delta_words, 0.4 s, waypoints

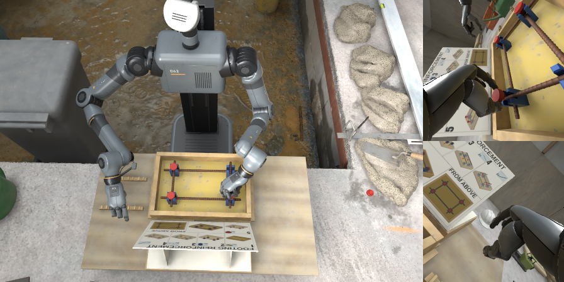R -369 1269 319, -1 92 -39, 24 -37 -90, 28, tips 17 15 123, 26 77 125, 6 44 75, -13 40 66. L 64 1323 405, 5 91 -41, 94 9 33, 16, tips 17 -24 123, 25 -67 125, 6 -45 63, -14 -43 56. Base. Camera 1609, -1 89 45, 100 1 0

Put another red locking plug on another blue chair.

R close 1t500500500i500500500m500500499r500500500 L down 15 tipaway 0 close 15t504480495i498519494m500500500r500500500 B500500500
